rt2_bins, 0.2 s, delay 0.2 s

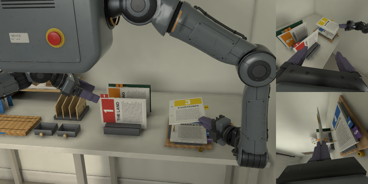R 264 -438 118, 76 64 -7, 2 -14 -99, 4. L 223 -16 238, 39 -73 -56, -88 -47 0, 94. Base. Camera -711 -369 673, 90 17 -41, 17 -98 -4

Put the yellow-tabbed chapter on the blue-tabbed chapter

0 128 127 120 129 129 127 254 128 128 128 128 128 128 0 128 128 128
